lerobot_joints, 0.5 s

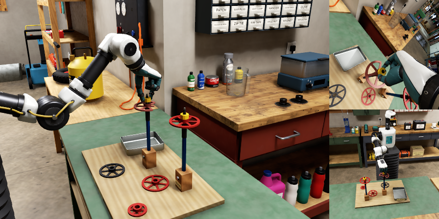R joints 61 4 78 12 -100 -11, 655 -239 308, -1 -1 -100, 97 23 -1, 11, tips 17 28 124, 15 64 126, 6 44 63, -10 41 57, -22 41 51. Torso joints 332. Base. Camera 129 -1136 650, 52 78 -35, 83 -56 -1
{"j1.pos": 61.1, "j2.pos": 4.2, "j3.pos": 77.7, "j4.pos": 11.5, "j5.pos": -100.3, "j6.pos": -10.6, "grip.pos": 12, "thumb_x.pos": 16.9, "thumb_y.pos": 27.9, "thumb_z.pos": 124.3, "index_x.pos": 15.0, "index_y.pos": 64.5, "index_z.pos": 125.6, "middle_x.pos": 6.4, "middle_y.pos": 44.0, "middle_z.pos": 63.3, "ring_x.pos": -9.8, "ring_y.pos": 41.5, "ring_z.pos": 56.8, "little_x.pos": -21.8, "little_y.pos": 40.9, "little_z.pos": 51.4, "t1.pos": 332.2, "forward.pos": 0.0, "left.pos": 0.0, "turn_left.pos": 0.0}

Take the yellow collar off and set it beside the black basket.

{"j1.pos": 74.2, "j2.pos": 11.1, "j3.pos": 53.4, "j4.pos": 40.0, "j5.pos": -106.4, "j6.pos": -52.1, "grip.pos": 0, "thumb_x.pos": 14.9, "thumb_y.pos": 45.2, "thumb_z.pos": 119.2, "index_x.pos": 17.8, "index_y.pos": 46.0, "index_z.pos": 119.4, "middle_x.pos": 6.4, "middle_y.pos": 45.1, "middle_z.pos": 62.8, "ring_x.pos": -9.9, "ring_y.pos": 42.4, "ring_z.pos": 56.1, "little_x.pos": -21.6, "little_y.pos": 41.4, "little_z.pos": 51.0, "t1.pos": 332.3, "forward.pos": 0.0, "left.pos": -0.2, "turn_left.pos": 0.0}
